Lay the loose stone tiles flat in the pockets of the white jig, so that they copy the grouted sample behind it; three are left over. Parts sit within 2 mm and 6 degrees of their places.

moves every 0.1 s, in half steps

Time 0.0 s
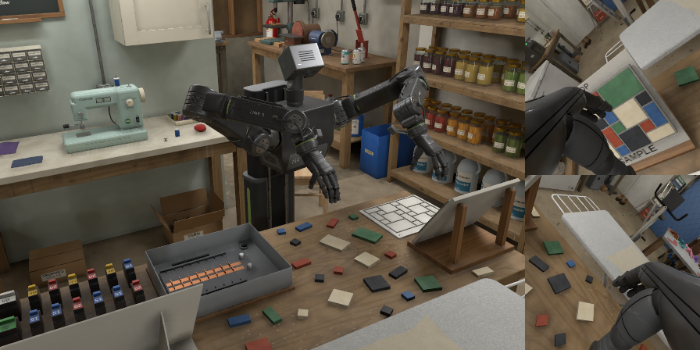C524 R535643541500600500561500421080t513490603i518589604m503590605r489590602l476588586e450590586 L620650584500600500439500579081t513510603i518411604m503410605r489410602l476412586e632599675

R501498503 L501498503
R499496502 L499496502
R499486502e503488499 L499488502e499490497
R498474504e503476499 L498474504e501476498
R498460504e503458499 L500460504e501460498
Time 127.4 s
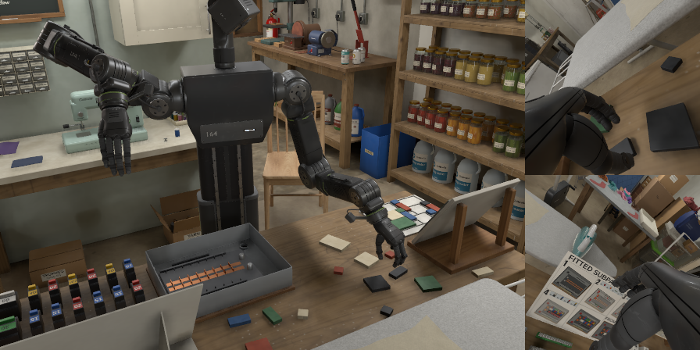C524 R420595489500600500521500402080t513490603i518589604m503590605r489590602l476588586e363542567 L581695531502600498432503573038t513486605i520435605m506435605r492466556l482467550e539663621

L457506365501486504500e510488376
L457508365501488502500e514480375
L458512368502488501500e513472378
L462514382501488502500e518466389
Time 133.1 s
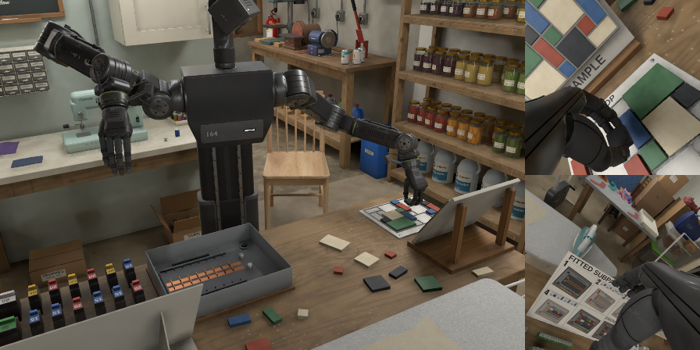C524 R420595490500600500521500402080t513490603i518589604m503590605r489590602l476588586e363542566 L624694622490598518460480589022t513477604i520442605m505442605r491465547l482465543e558630671

L525542507
L512526497
L503512497502498499500
L499504498
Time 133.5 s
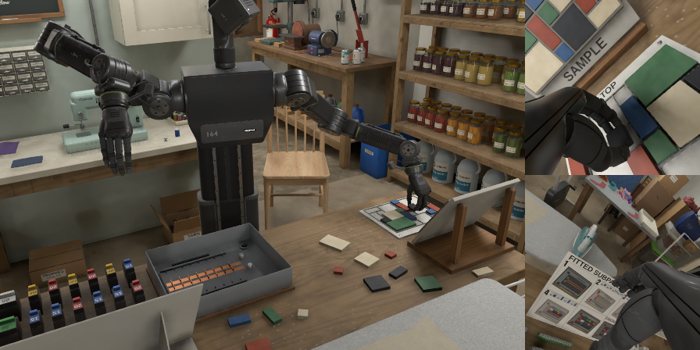C524 R421595489500600500521500402080t513490603i518589604m503590605r489590602l476588586e363542566 L627700623490598519457479588022t513477604i520442605m505442605r491465547l482465543e560632667

hold
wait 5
L498500501
hold
hold
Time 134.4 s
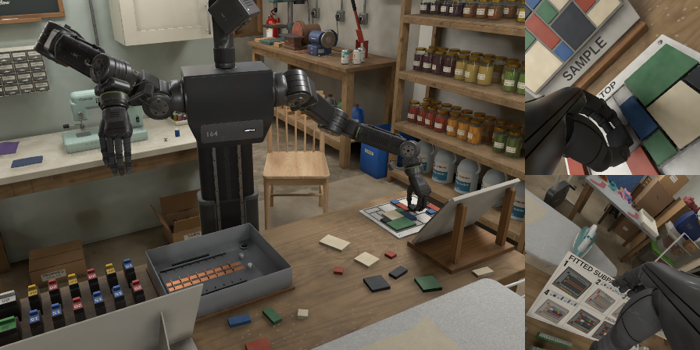C524 R421595489500600500521500402080t513490603i518589604m503590605r489590602l476588586e363542566 L627700623490598519457479588022t513477604i520442605m505442605r491465547l482465543e560633667

L498506499
L497514497499500498500
L499520496
L499518498
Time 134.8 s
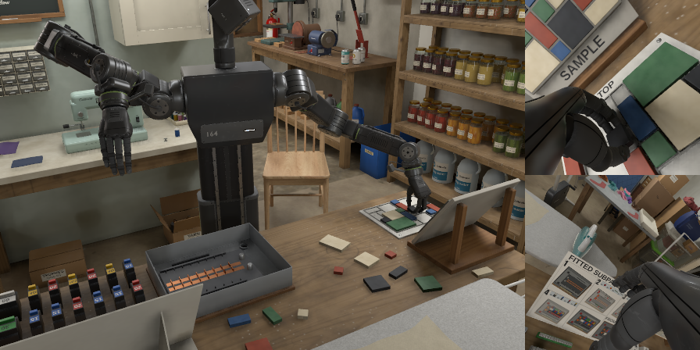C524 R421595489500600500521500402080t513490603i518589604m503590605r489590602l476588586e363542566 L627702622491598519457479588022t513477604i520442605m505442605r491465547l482465543e560633667

L500514500
L498508501t501490498i499505499m500504499r500499500
L498504501t500497500i500502500m500501500r500499500
Lt500501500i500499500m500499500r500501500
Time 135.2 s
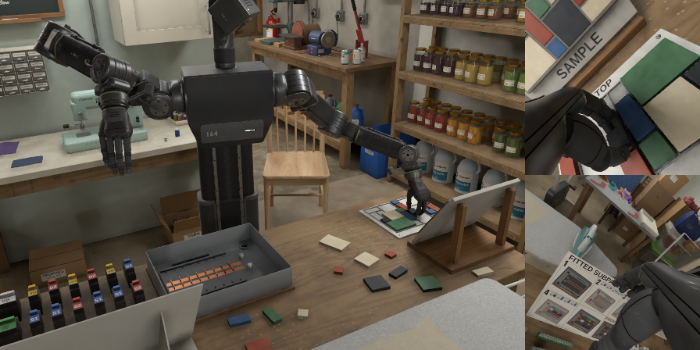C524 R421595489500600500521500402080t513490603i518589604m503590605r489590602l476588586e363542566 L627704622491598519457479588023t513477604i520442605m505442605r492464547l482465543e560634666

Lt500501500i500499500m500499500r500501500
Lt500502500i500498500m500498500
Lt500502500i500498500m500498500
Lt500503500i500498500m500498500
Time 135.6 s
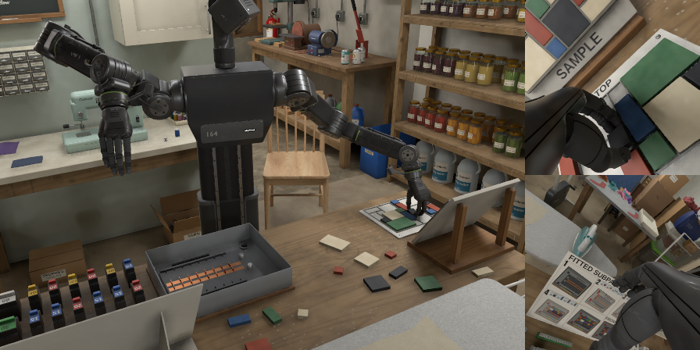C524 R420595489500600500521500402080t513490603i518589604m503590605r489590602l476588586e363542566 L627704622491598519457479588027t513479604i520440605m505440605r492465547l482465543e560634666

Li500499500m500499500
Lt500502500
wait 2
Lt500501500r500500503l500501503
Lr500501503
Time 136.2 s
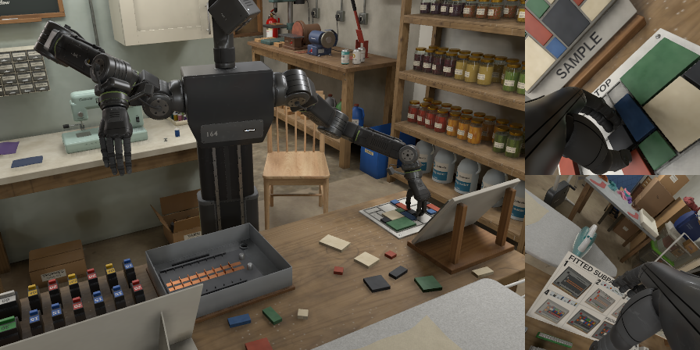C524 R421595489500600500521500402080t513490603i518589604m503590605r489590602l476588586e363542566 L627704622491598519457479588031t513482604i520439605m505439605r492465548l482465543e559634666

Lt500501500r500501506l501502505
Ll500501503
Ll500500502
Lr500500502l500500501
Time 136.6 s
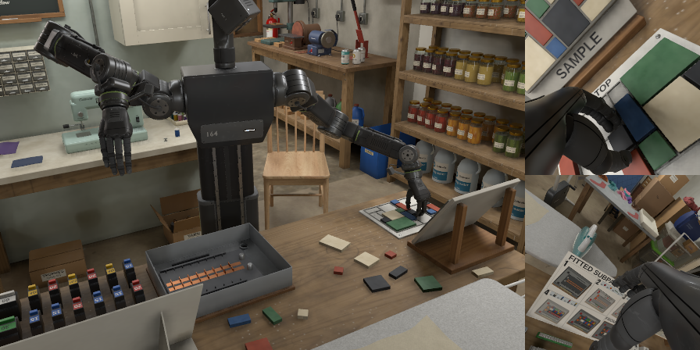C524 R421595489500600500521500402080t513490603i518589604m503590605r489590602l476588586e363542566 L627704622491598519457479588031t512482604i520439605m505439605r492466554l482466548e559634666

Lr500500502l500500501
L498488501l500500501
L496476499498502501500l500500501
L481464485498506499500
L463458467496510499500t500503500i500497500m500497500l501501501
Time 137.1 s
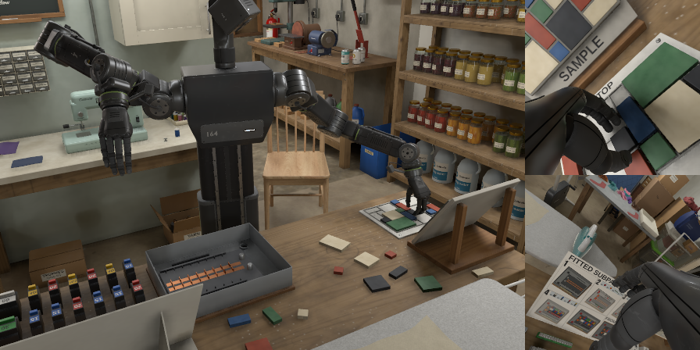C524 R421595489500600500521500402080t513490603i518589604m503590605r489590602l476588586e363542566 L626701622491598518458480588031t512483604i520439605m505439605r492466555l482467549e559633667

L437462441495516497500
L414468419493522498500t500503500
L398476405493528498500i500499500
L391480396491530498500
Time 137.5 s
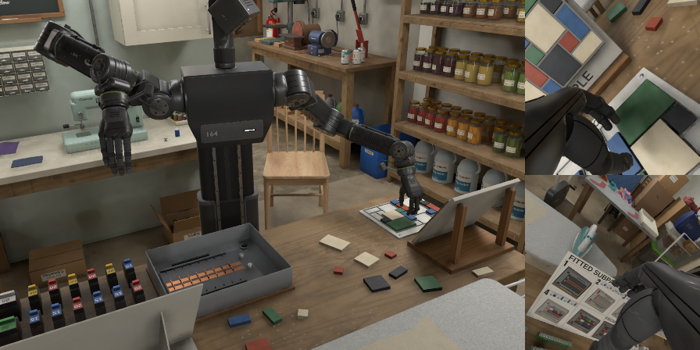C524 R420595489500600500521500402080t513490603i518589604m503590605r489590602l476588586e363542566 L615696611495598517467483593037t512486604i520436605m505436605r492466556l482467550e555633670

L387486395492530500500
L386490393492530500500
L386494393492530500500
L386496393490530501500
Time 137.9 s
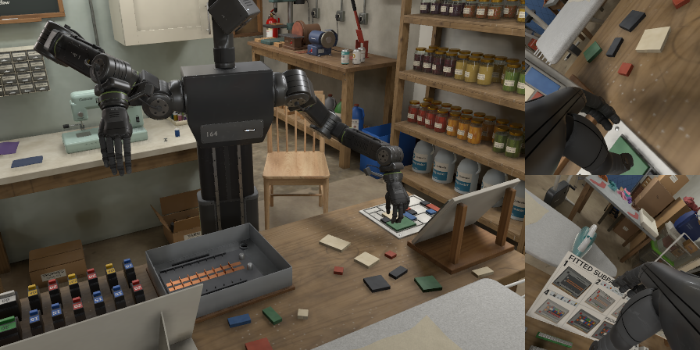C524 R420595489500600500521500402080t513490603i518589604m503590605r489590602l476588586e363542566 L598694594498599514482486597038t512486604i520436605m505436605r492466556l482467550e553636669

L387496391490530501500
L388498393490530501500
L388500393490530501500
L388502393490530501500
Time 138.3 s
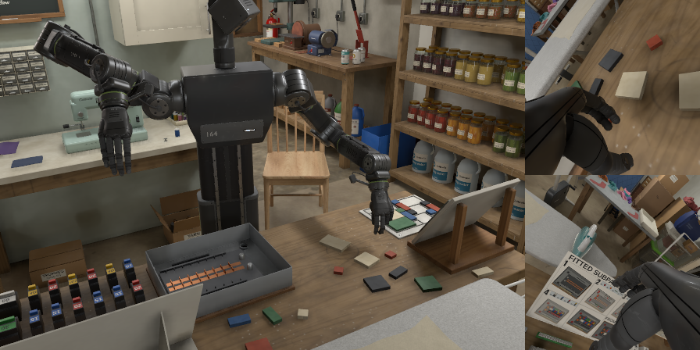C524 R420595489500600500521500402080t513490603i518589604m503590605r489590602l476588586e363542566 L581694577500600509498491600038t512486604i520436605m505436605r492466556l482467550e554641663

L388504393490530501500
L388506393490530503500e500548427
L388510393490530503500e495550418
L391514396490530503500e490550415
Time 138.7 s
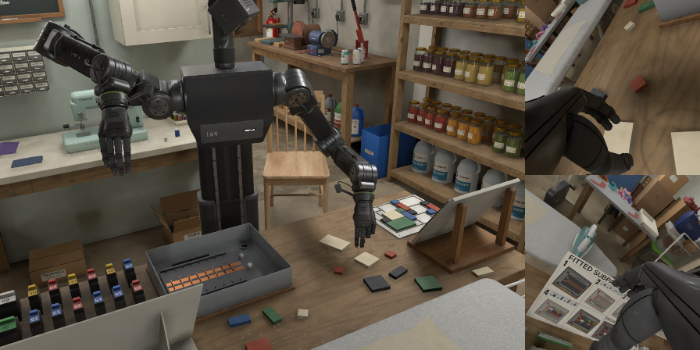C524 R420595489500600500521500402080t513490603i518589604m503590605r489590602l476588586e363542566 L564695560501600505514495599038t512486604i520436605m505436605r492466556l482467550e554648653

L402516405492528502500
L417518422492524502500
L440520442494516502500
L460520464494512502500
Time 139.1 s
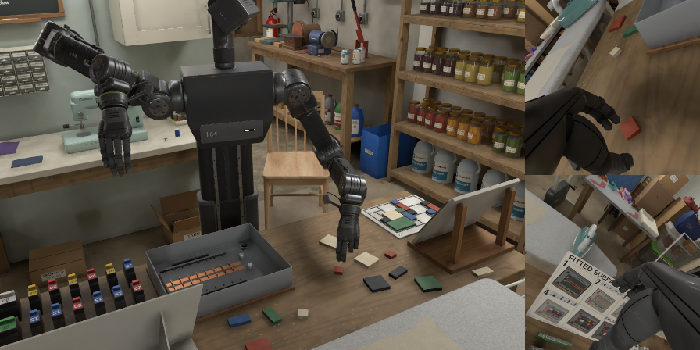C524 R420595489500600500521500402080t513490603i518589604m503590605r489590602l476588586e363542566 L550698546500600501527499596038t512486604i520436605m505436605r492466556l482467550e553654641

L480514481
L490506493
hold
L498500501500500500500
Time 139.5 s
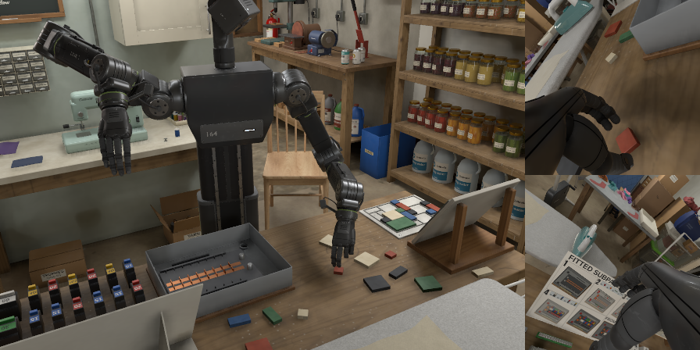C524 R420595489500600500521500402080t513490603i518589604m503590605r489590602l476588586e363542567 L548700544500600500529500596038t512486604i520436605m505436605r492466556l482467550e552655639

hold
hold
L502512493500496500500
L502524487500494500500
L502530487
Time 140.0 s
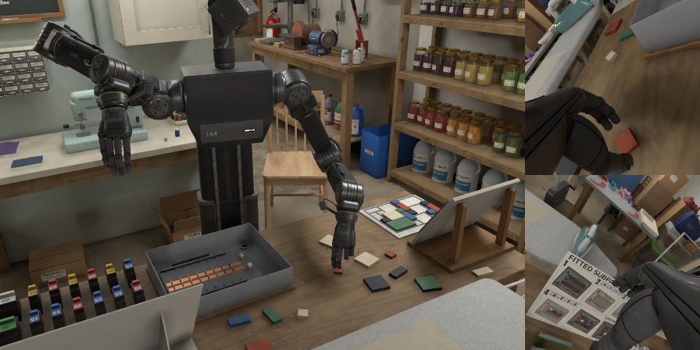C524 R420595489500600500521500402080t513490603i518589604m503590605r489590602l476588586e363542566 L548701543500600500528500596038t512486604i520436605m505436605r492466556l482467550e551656638

L502530491
L501524498
L501520502t500497500i500503500m500503500
L501514502t500491500i500509500m500509500
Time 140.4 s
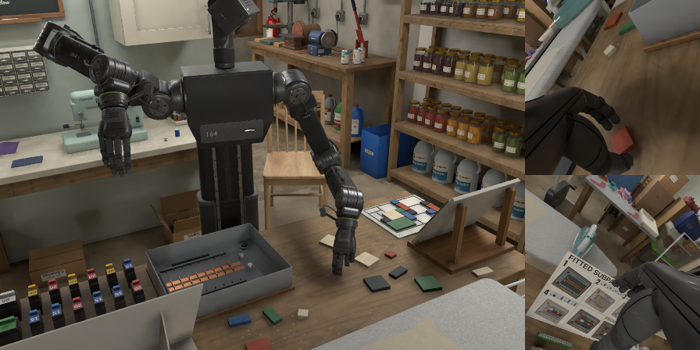C524 R420595489500600500521500402080t513490603i518589604m503590605r489590602l476588586e363542566 L548706541500600500527500596037t512485604i520436605m505436605r492466556l482467550e550657637

L501510502t500498500i500502500m500502500
Lt501493499i500503499m500503499r500500499l500500499
Lt500497500i500505500m500504500r499500500l500499500
Li500505500r499500500
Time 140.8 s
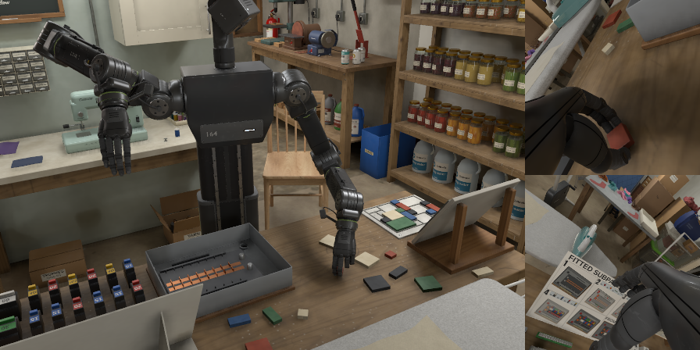C524 R420595489500600500521500402080t513490603i518589604m503590605r489590602l476588586e363542566 L548707541500600500527500596025t513479604i520442605m505442605r492466555l482467549e550657637

Lt500501500i500499500m500499500l500500501
Lt501494499i499500499m500500499r501500499l500501500
Lt501488497i499503499m500503498r501500497l500500498
Lt501487497i499506499m500506498l501500498
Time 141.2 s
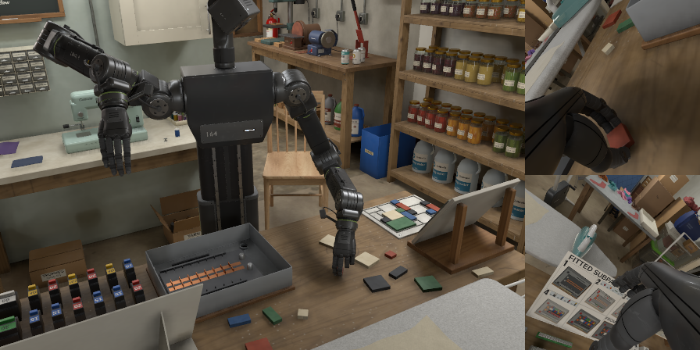C524 R420595489500600500521500402080t513490603i518589604m503590605r489590602l476588586e363542566 L548707541500600500527500596023t513478604i520442605m505442605r492466554l482467549e550657637

Lt501489497l501499498
Lt501489497i499508498m499508498r500500498l501499498
L501500504r500500498
Lt501488497r500500498l500500498
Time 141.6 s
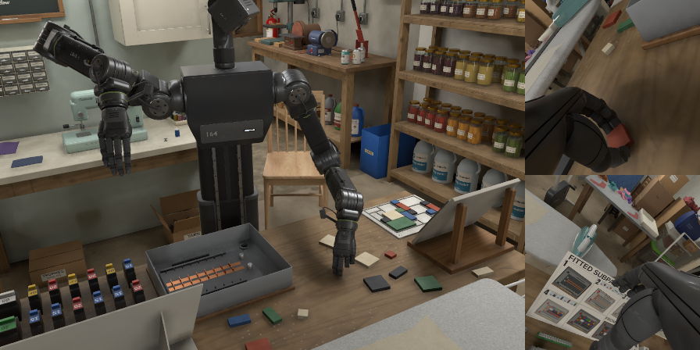C524 R420595489500600500521500402080t513490603i518589604m503590605r489590602l476588586e363542566 L548707541500600500527500596022t513478604i519443605m505443605r492466551l483466546e550657637

Lm500506498r500500498l500500498
hold
Lr500500498l500500498
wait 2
L501488502r499499499l500499499
L504476507500498500500
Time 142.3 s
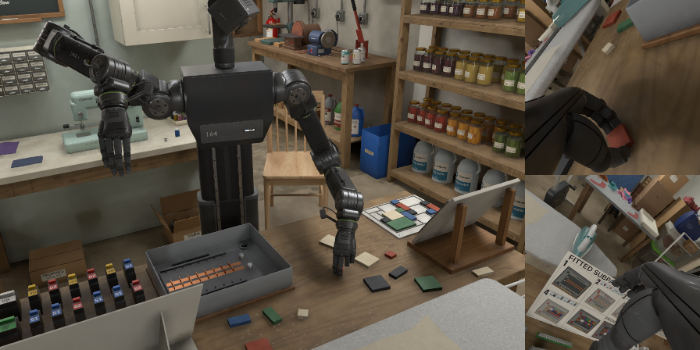C524 R420595489500600500521500402080t513490603i518589604m503590605r489590602l476588586e363542566 L548707542500600500527500596022t513478604i519443605m505443605r492466548l482466544e550657637

L515466525498494501500
L528462548496488501500
L548464580494482502500t500487497i500506499r500499499e495470585
L561468605492476502500e487456608
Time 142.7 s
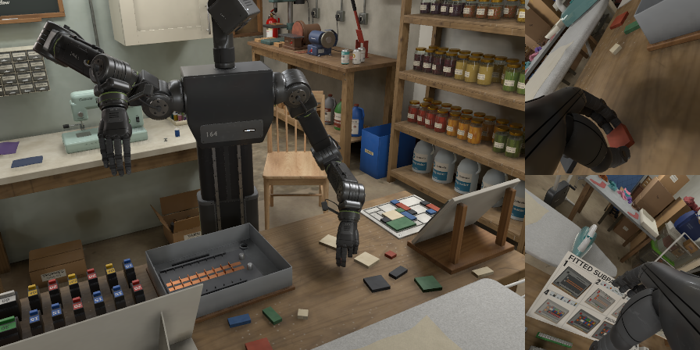C524 R420595489500600500521500402080t513490603i518589604m503590605r489590602l476588586e363542567 L552701547500600498522502598022t513478604i519443605m505443605r491465548l482465543e551654644

L573474623492472500500
L577480630490468501500
L580484633490468501500
L580488633490468501500
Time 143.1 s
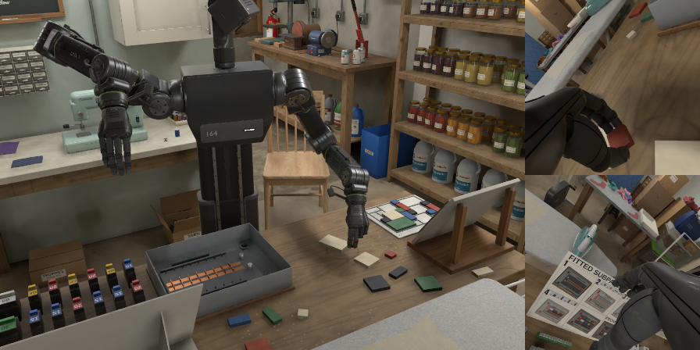C524 R420595489500600500521500402080t513490603i518589604m503590605r489590602l476588586e363542566 L563698566499600493506507600022t512478604i520443605m505443605r491465547l482465543e547645663

L582490634491468498500
L582492634491468498500e460424586
L583494636491466496500e439446570
L583496636491466496500e416474547
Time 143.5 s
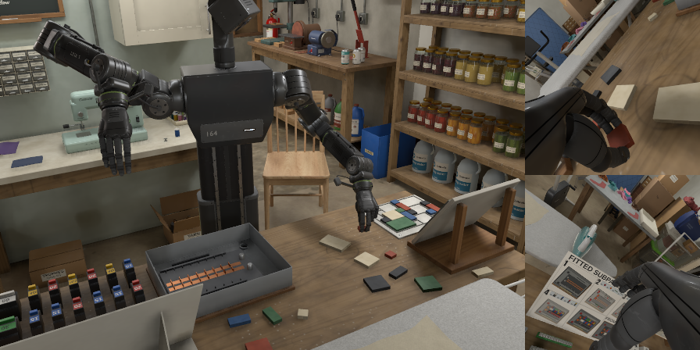C524 R420595489500600500521500402080t513490603i518589604m503590605r489590602l476588586e363542566 L575696586501599488490512599022t512478604i520443605m505443605r491465547l482465543e542633677

L583500636491466496500e401500526
L580502635491468496500e413504515
L579506636491468496500e432502509
L576508634491468496500
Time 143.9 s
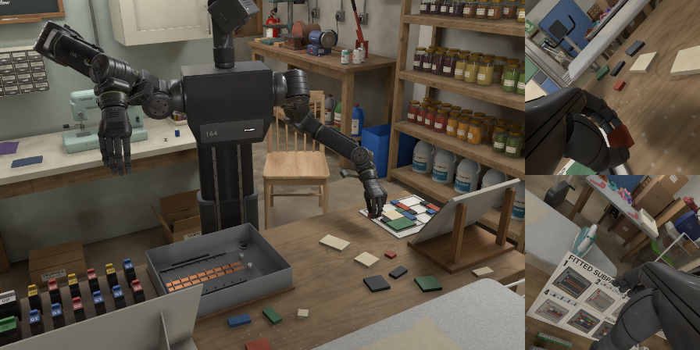C524 R420595489500600500521500402080t513490603i518589604m503590605r489590602l476588586e363542566 L588696607505598483473518595022t512478604i520443605m505443605r491465547l482465543e529633680

L570512621491470496500
L558514602493474496500
L544516575495480497500
L527518551
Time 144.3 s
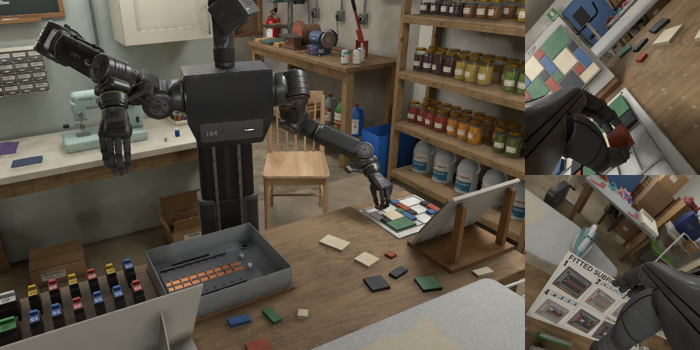C524 R420595490500600500521500402080t513490603i518589604m503590605r489590602l476588586e363542566 L598698624509597479460522589022t512478604i520443605m505443605r491465547l482465543e524634680

L516512527499492498500
L508508512
hold
hold
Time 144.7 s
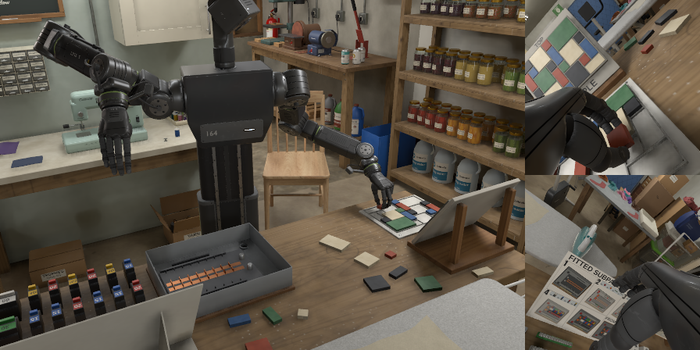C524 R420595489500600500521500402080t513490603i518589604m503590605r489590602l476588586e363542566 L600700627510597479457523587022t512478604i520443605m505443605r491465547l482465543e524635679

hold
Lt502487496r500499500
L499500502
L497508503
L495514506
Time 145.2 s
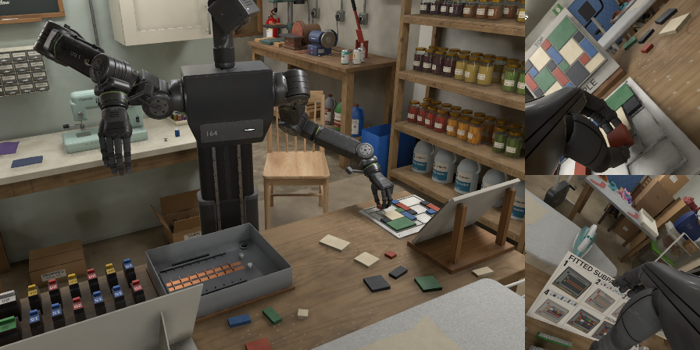C524 R420595490500600500521500402080t513490603i518589604m503590605r489590602l476588586e363542566 L600700627510597479457523587022t513478604i520443605m505443605r491464547l482465543e524635679

L497520503
L499518502
L500514500
Lt501490498i499505499m500504499
